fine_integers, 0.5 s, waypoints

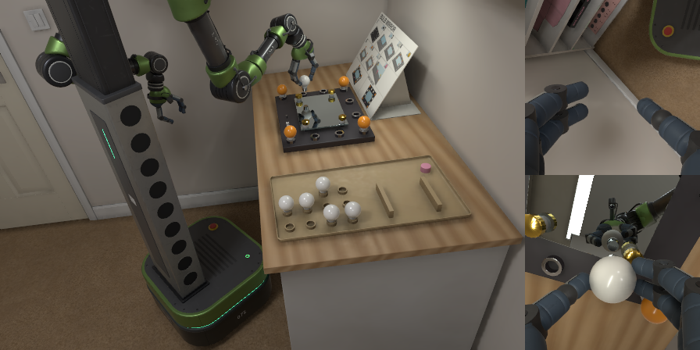R 583 -114 925, 0 0 -100, -97 24 0, 37, tips 0 -28 145, 12 26 147, -12 27 147. L 164 220 842, 39 0 -92, -92 0 -39, 46, tips 0 32 145, 12 -31 147, -12 -30 147. Base. Camera -439 -1171 1594, 46 65 -61, 75 -65 -12
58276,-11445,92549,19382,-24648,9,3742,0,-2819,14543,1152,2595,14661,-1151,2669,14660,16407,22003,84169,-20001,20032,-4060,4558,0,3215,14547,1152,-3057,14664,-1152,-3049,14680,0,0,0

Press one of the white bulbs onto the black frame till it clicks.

61541,-6670,91354,20798,-23566,-3,2193,0,-2304,14435,1151,2185,14561,-1151,2255,14560,16420,22003,84161,-20008,20038,-4067,4573,0,3281,14585,1152,-3063,14658,-1152,-3085,14649,16,-4,0
